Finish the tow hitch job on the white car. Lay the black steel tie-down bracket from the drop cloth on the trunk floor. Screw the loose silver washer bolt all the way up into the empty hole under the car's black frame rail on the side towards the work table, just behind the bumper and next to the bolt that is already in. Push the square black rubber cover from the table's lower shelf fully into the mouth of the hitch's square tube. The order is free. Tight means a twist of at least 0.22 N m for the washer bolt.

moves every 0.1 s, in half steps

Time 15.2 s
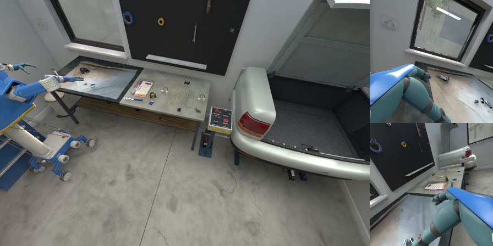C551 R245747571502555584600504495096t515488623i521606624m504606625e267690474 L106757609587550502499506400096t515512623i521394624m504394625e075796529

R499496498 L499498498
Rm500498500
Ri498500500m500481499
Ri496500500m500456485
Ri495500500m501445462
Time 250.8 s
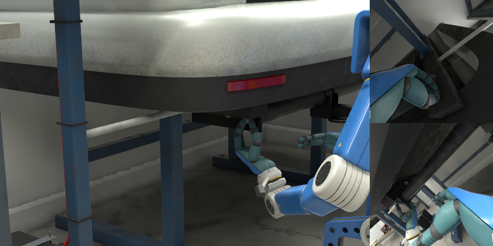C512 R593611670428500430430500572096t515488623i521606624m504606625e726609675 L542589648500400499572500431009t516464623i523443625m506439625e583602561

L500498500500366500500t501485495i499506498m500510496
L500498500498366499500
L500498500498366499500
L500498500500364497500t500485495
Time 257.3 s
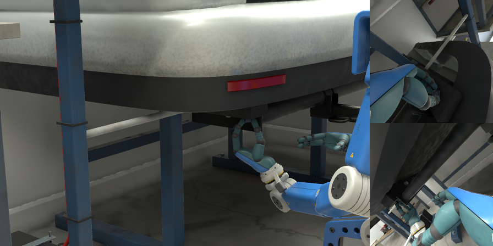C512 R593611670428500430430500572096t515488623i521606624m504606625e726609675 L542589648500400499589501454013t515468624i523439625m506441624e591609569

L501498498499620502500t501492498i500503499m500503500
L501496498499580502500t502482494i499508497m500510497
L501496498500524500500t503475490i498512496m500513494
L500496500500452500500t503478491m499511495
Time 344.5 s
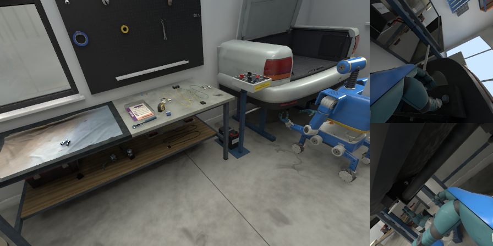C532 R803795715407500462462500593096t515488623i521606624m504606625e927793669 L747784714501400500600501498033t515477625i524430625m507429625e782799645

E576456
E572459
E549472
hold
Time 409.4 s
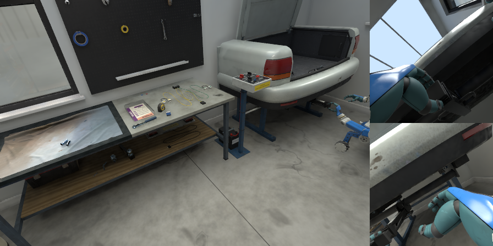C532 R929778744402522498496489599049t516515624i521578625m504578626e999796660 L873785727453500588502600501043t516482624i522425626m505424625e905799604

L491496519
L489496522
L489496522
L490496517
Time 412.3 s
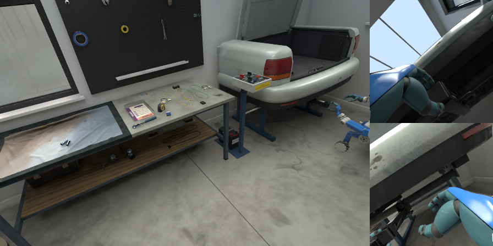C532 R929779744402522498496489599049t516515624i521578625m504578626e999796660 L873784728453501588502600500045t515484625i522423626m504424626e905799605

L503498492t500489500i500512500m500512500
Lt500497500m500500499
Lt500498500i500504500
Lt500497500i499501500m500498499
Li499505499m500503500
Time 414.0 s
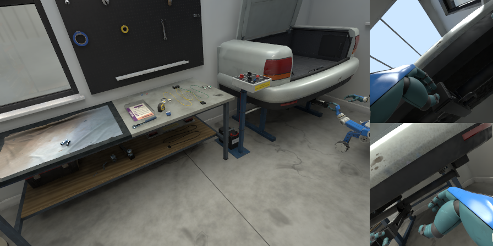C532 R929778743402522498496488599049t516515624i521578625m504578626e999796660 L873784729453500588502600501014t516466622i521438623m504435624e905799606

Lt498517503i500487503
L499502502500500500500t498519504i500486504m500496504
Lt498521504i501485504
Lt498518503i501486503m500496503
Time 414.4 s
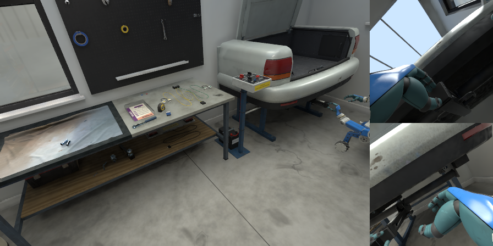C532 R929779744402522498496489599049t516515624i521578625m504578626e999796660 L873785728453500588502600501034t514480626i521431626m504432626e905799605

Lt500501500i501491501
Lt501491499
Lt501490498m500497501
L499496504t501493499i500493500
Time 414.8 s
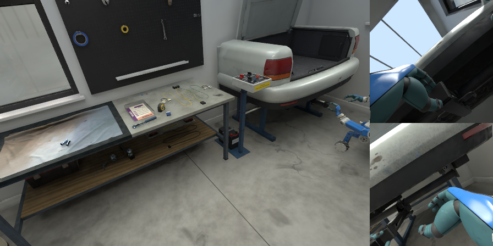C532 R929778744402522498496489599049t516515624i521578625m504578626e999796660 L873785728453499588501600502032t515478625i521430626m504432626e905799606

L502494497
L511494481i500495500
L523496462t500507500i500498499m500489500
L531498444t500516500i500491499m500484499
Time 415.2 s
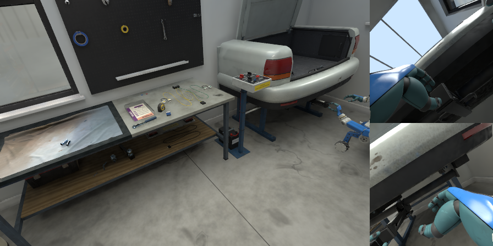C532 R929779744402522498496489599049t516515624i521578625m504578626e999796660 L875784725453500588502600501036t515476625i521424626m504428627e906798602

L535498434i500492499m500488498
L538498431m500494499
L536498437
L528496451500500500500
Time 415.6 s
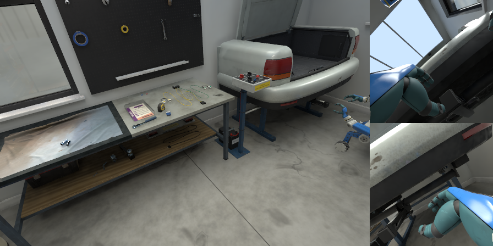C532 R929779744402522498496489599049t516515624i521578625m504578626e999796660 L881784713453500588502600501060t515490625i521416625m504416625e911794590

L519498467
hold
L504498495
hold
hold
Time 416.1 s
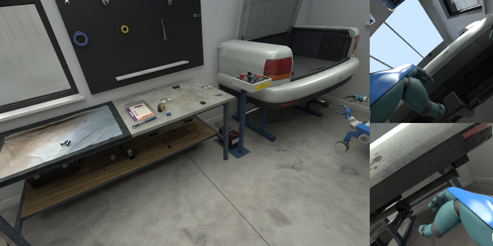C532 R929779744402522498496489599049t516515624i521578625m504578626e999796660 L884784709453500588502600501060t515491625i521416625m504416625e913792586

hold
hold
hold
L500500497
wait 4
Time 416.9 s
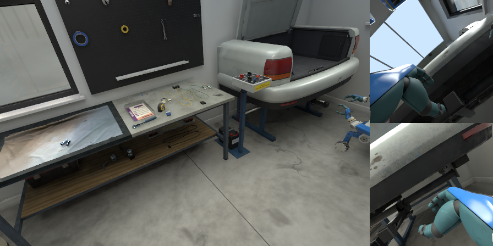C532 R929779744402522498496489599049t516515624i521578625m504578626e999796660 L884784708453500588502600501060t515491625i521416625m504416625e912792586

hold
hold
hold
hold
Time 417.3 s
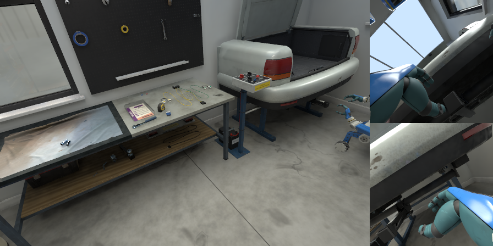C532 R929779744402522498496489599049t516515624i521578625m504578626e999796660 L884784708453500588502600501060t515491625i521416625m504416625e912792586

hold
hold
hold
hold
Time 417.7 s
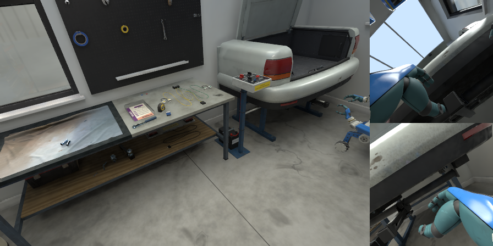C532 R929779744402522498496489599049t516515624i521578625m504578626e999796660 L884784708453500588502600501060t515491625i521416625m504416625e912792586

done
